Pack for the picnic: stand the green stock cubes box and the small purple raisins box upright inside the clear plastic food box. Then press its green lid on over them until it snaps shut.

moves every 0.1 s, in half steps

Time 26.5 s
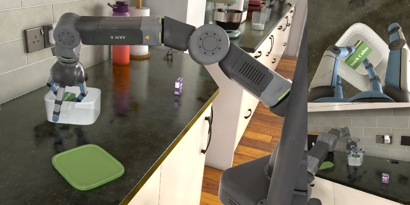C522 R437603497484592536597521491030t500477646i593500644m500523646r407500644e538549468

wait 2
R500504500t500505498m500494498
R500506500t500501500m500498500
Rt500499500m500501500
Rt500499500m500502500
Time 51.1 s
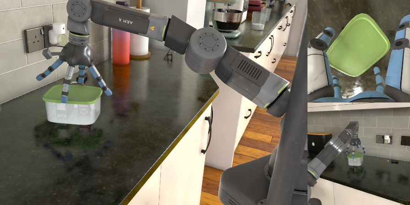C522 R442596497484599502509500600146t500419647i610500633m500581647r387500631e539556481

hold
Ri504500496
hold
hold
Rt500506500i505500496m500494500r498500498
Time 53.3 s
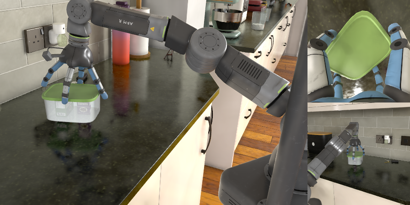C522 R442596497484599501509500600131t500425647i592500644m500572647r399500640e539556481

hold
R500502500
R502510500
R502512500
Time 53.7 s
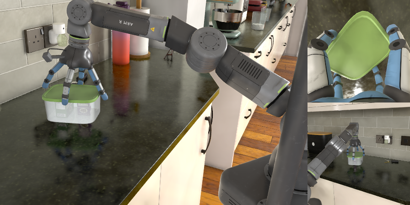C522 R442597497484599501509500600131t500425647i590500645m500572647r399500640e539556482

hold
hold
Rm501482501
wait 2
R500502500t500506501m500491501r499500500
Rt500501500m499500500
R500502500t500499500m500501500
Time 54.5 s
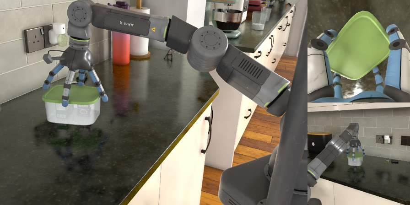C522 R442598497484599502509500600132t500424647i590500645m500572647r399500640e540555483

Rt500498500m500501500r499500500
R500496502t500498501m500502501
R504486499t500498501m500502501
R508464498t500495500i510500495m500510500r496500497
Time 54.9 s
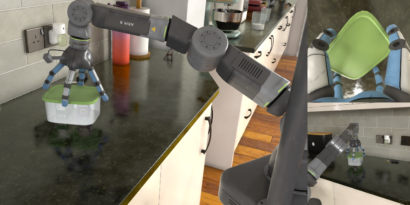C522 R442597497484599501509500600138t500421648i590500645m500576647r399500640e540555482

R513442495t500494499i514500492m500510499
R519418493t500495499i514500492r489500491
R523408493t500497499i513500491
R521416493i512500492r493500494
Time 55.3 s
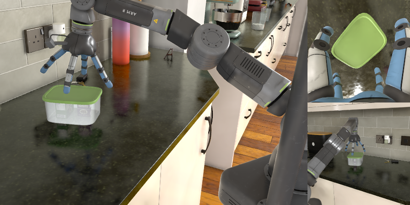C522 R445587496484599501509500600150t500415647i603500638m500585647r395500637e540553478

R517436494t500499500i509500493r495500496e473514445
R511464495i506500495e478514458
Rr496500497
Rr496500497
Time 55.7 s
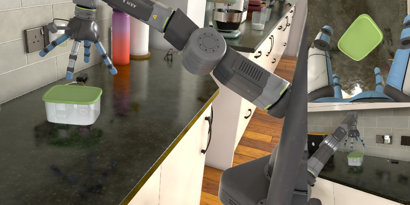C522 R447576495484599501509500600150t500414647i614500630m500585647r391500634e536555471

Rr496500497
Rr496500496
Rr496500496
hold
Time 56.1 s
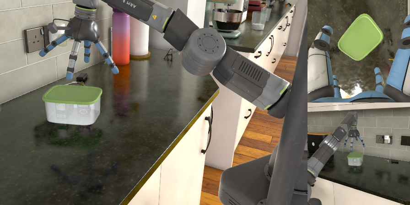C522 R447576495484599501509500600150t500414647i614500629m500585647r388500631e536555471

hold
hold
hold
hold
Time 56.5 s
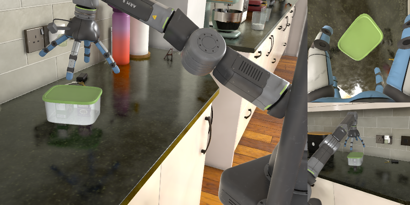C522 R447576495484599501509500600150t500414647i614500629m500585647r385500629e536555471

hold
hold
hold
hold
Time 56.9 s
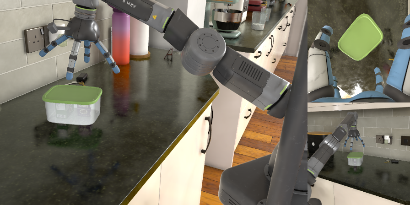C522 R447576495484599501509500600150t500414647i614500629m500585647r385500629e536555471

done
